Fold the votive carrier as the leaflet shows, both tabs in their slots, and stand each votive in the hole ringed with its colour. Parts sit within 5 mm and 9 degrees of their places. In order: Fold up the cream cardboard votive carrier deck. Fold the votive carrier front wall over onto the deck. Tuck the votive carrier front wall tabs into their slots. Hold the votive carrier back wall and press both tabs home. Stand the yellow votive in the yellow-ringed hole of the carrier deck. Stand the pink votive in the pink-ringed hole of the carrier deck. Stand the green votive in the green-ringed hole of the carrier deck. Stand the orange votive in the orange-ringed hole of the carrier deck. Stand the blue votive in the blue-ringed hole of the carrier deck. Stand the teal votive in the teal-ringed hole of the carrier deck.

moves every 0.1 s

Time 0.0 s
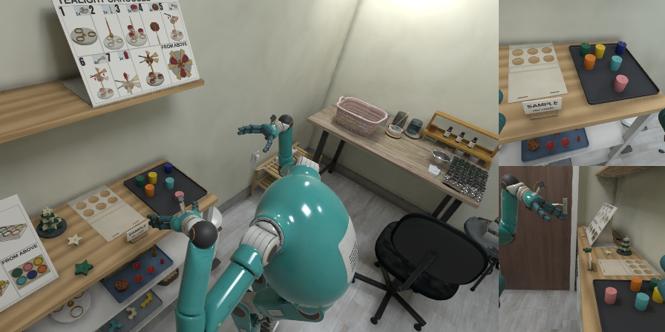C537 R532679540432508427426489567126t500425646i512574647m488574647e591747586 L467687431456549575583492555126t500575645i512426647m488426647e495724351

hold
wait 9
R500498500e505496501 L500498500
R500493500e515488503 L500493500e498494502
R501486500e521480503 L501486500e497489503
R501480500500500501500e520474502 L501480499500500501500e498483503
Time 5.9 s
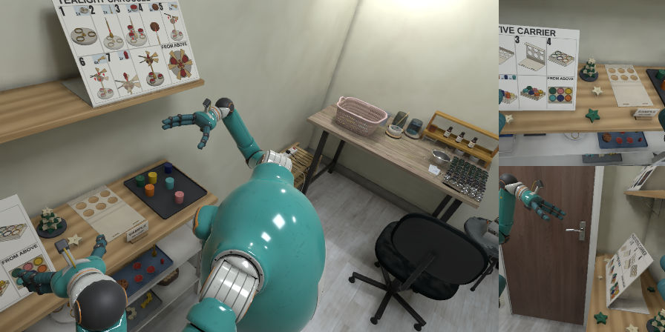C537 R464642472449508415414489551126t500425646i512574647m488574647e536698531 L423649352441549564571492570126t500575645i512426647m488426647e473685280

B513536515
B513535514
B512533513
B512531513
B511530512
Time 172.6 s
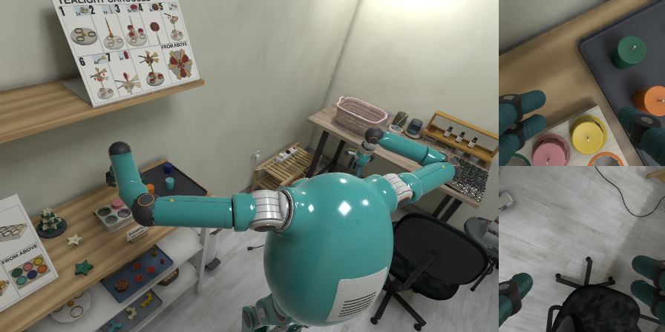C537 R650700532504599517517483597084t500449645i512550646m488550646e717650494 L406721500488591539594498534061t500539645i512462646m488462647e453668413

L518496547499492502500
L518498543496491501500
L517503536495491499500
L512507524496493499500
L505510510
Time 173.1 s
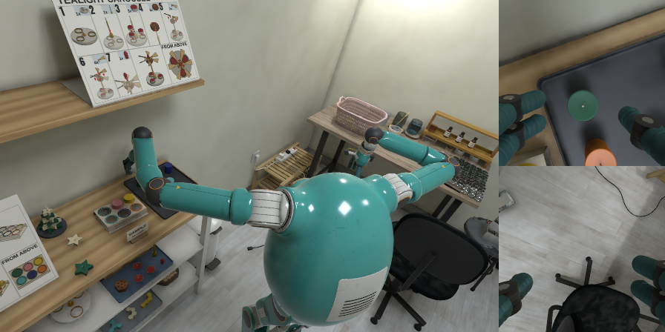C537 R650700532504599517517483597084t500449645i512550646m488550646e717650494 L414722521483593532588500547061t500540645i512462646m488461647e456671435

L501508502500499500500
hold
hold
hold
L500504500t500499500i500501500m500501500
L499509500t500496500i500503500m500503500
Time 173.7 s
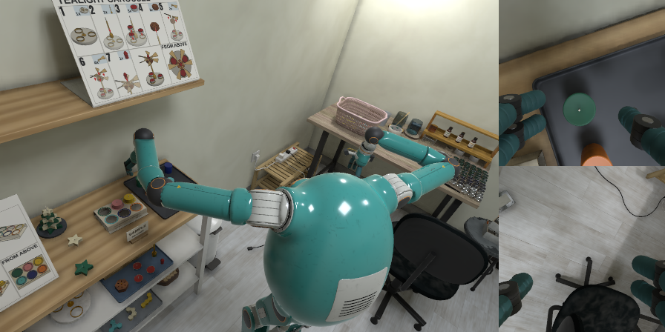C537 R650699532503599517517483597084t500449645i512550646m488550646e717650494 L415725521483593531588500548061t500540645i512462646m488462647e457672436

L499515500t500497500
L499519500t500497500
L499520500t500493499i500506499m500506499
L499518500t500498500i500502500m500502500
L500514500t500501500i500500501m500501500
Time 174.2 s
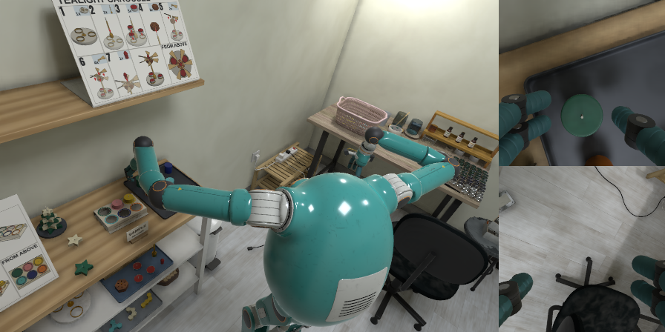C537 R650699532503599517517483597084t500449645i512550646m488550646e717650494 L414734521483593531588500548049t500533645i512467646m488467646e458676437

L501510500t500503501i500498501m500498501
L500505500m500499500
Lm500499500
hold
Lt500496500i500504500m500504500
Lt500488500i500512500m500512500
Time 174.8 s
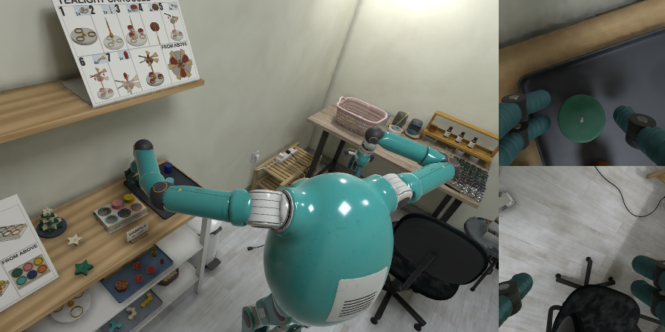C537 R650699532503599517517483597084t500449645i512550646m488550646e717650494 L414737521483593531588500548051t500535646i512467647m488467647e459677437

Lt500488500i500512500m500512500
Lt500494500i500504500m500504500
Lt500495499i500504499m500504499
Lt500492497i500506498m500506498
Lt500488496i500509497m500509497
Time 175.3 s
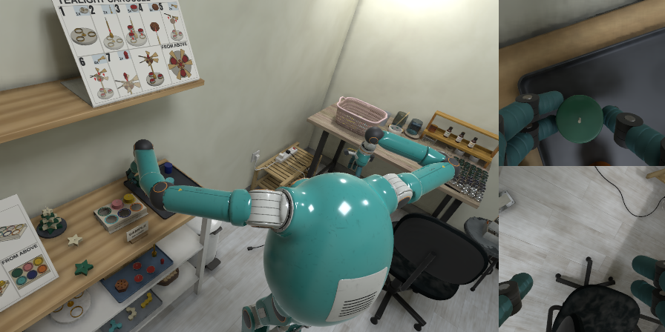C537 R650699532503599517517483597084t500449645i512550646m488550646e717650494 L414737521483593531588500548031t500524645i512477646m488475646e459677437

Lt500490497i500507498m500509498
Li500507499m500510498
Lt500494499i500504500m500507499
hold
L500499500
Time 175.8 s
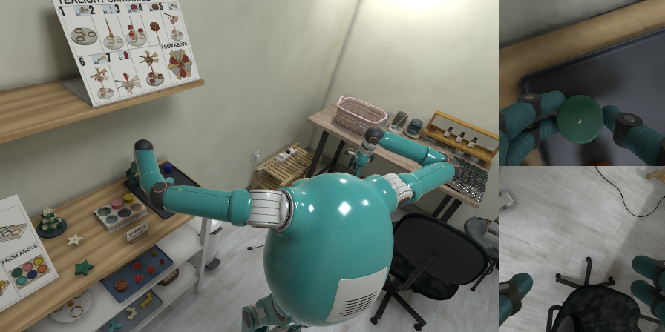C537 R650699532503599517517483597084t500449645i512550646m488550646e717650494 L414737521483593531588500548030t500524645i512478646m488476647e459677437

L500494500i500504499
L499487499
L495478496502501500500
L490471492504503502500
L480472481507505504500e490492470
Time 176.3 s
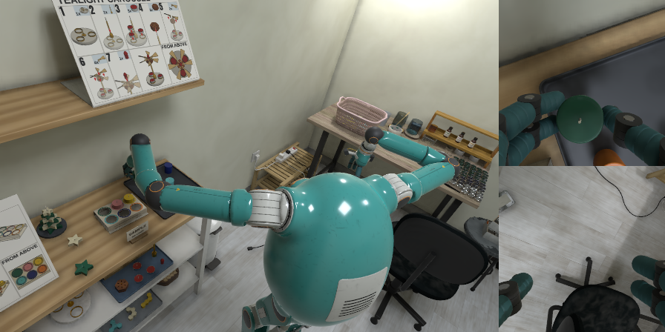C537 R650699532503599517517483597084t500449645i512550646m488550646e717650494 L411726519481591536589500545030t500524645i512478646m488476647e456673433

L472479470510506505500
L471487462510506505500
L476492457508506504500
L483496454503505501500
L487498452497504499500
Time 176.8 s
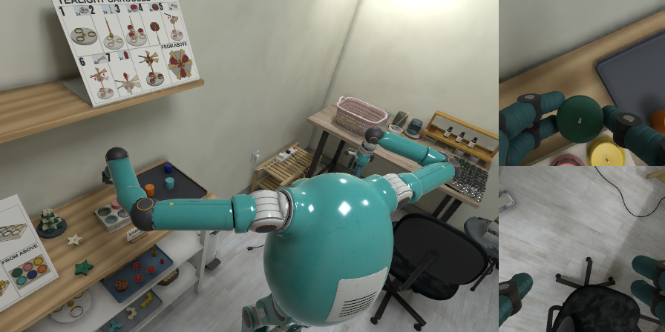C537 R650699532503599517517483597084t500449645i512550646m488550646e717650494 L399720496480585548593502536030t500524645i512478646m488476647e453668408

L489500451492504498500
L490502453489504497500
L489506459489504497500
L489510466490504497500
L493513479493503498500
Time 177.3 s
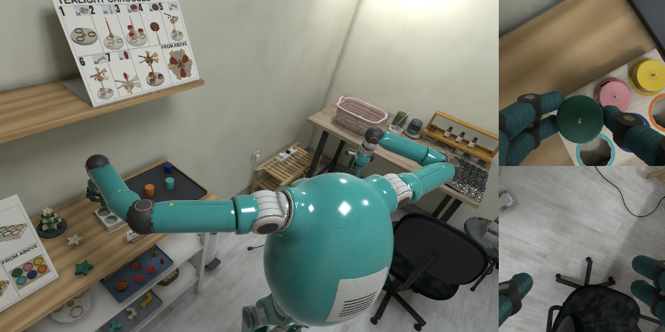C537 R650700532503599517517483597084t500449645i512550646m488550646e717650494 L394724473488593533596503528030t500524645i512478646m488476647e453662400

L497512491
L499507498499501500500
L500502500
hold
hold
L500502500
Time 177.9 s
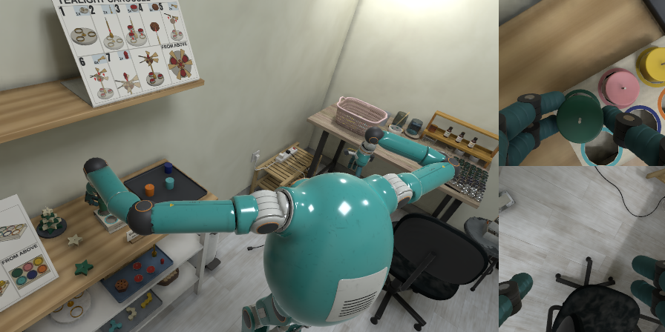C537 R650699532503599517517483597084t500449645i512550646m488550646e717650494 L393726472488594532596503527030t500524645i512478646m488476647e453664401

L500504499499500501500
L500505499
L500505500
L500505500
L500505500
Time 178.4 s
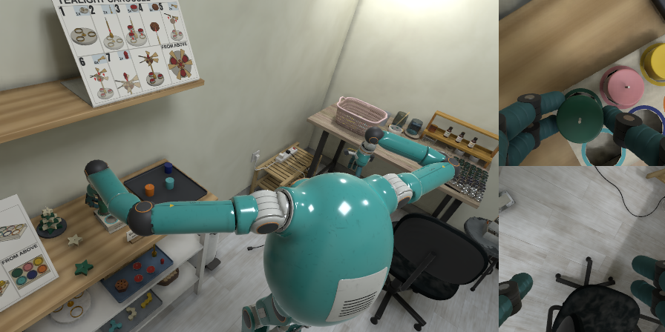C537 R650699532503599517517483597084t500449645i512550646m488550646e717650494 L393729472488594531596504527030t500524645i512478646m488476647e453665401

L500505500
L500506500
L500506500
L500506500
L500505500
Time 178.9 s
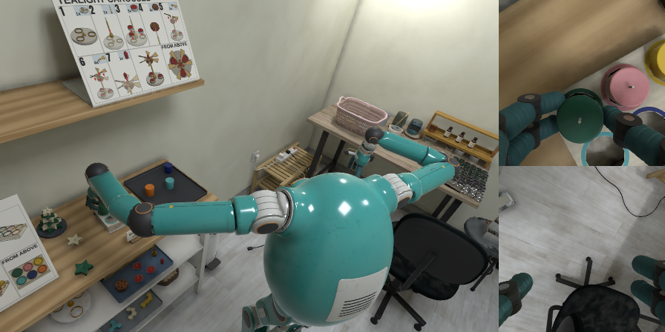C537 R650699532503599517517483597084t500449645i512550646m488550646e717650494 L393732472488594531596504527030t500524645i512478646m488476647e453667401

L500505500
L500505500
L500505500
L500505500
L500506500
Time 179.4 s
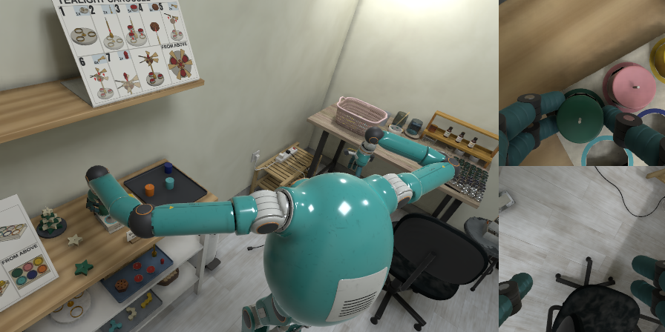C537 R650699532503599517517483597084t500449645i512550646m488550646e717650494 L393735472488594531596504527030t500524645i512478646m488476647e454668402

L500506500
L500504500
hold
L500500500t500492497i500505498m500507498
hold
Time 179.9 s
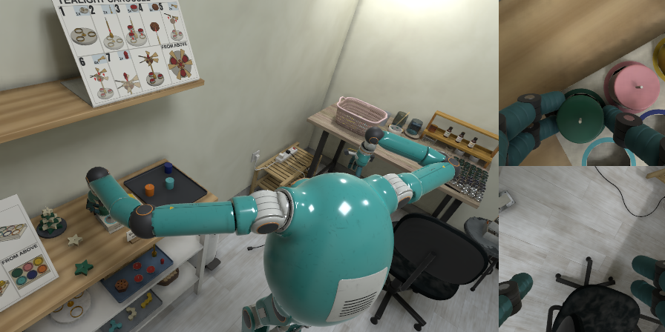C537 R650700532503599517517483597084t500449645i512550646m488550646e717650494 L393736472487594531596504527030t500524645i512478646m488476646e454669402

Lt500491497i500506498m500508498
hold
hold
hold
Lt500495499i500503499m500504499
L501500500t500501500i500501500m500501500
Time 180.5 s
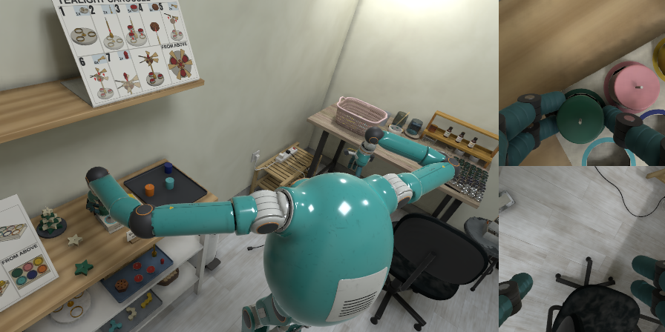C537 R650699532503599517517483597084t500449645i512550646m488550646e717650494 L393736472487594531596504527030t500524645i512478646m488476646e454669402

Lt500502500i500498500m500498500
Lt500503500i500497500m500497500
Lt500503500i500496500m500496500
Lt500503500i500496500m500496500
hold
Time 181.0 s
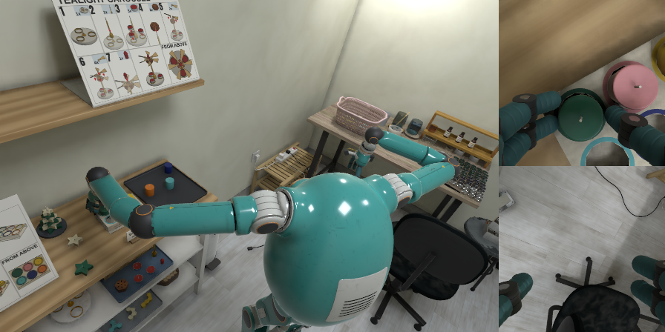C537 R650699532503599517517483597084t500449645i512550646m488550646e717650494 L394736472488594531596504527039t500529645i512474646m488472646e454669402

Lm500498500
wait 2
L500497500
L500492500
L500483500t500508500i500491500m500492500
L501473501t500510500i500489500m500490500
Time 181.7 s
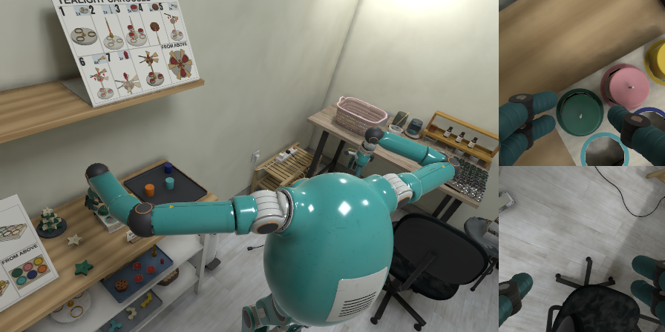C537 R650699532503599517517483597084t500449645i512550646m488550646e717650494 L394731472488594531596504527047t500533645i512470646m488468646e453667401

L507470508503501501500t500509500i500490500
L518476521507504501500t500505500i500494500
L526484531509505501500
L530488535509505501500
L532491535506505501500
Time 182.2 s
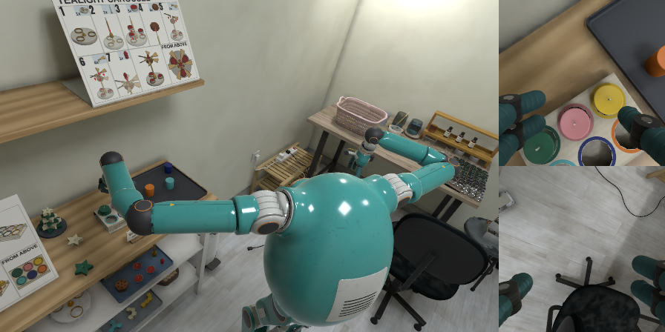C537 R650699532503599517517483597084t500449645i512550646m488550646e717650494 L405720487488589544598503520061t500540645i512462646m488461646e453661398

L533493535502506501500
L534495535498505500500
L535498534494505498500
L533503531493505497500
L528510526494504497500
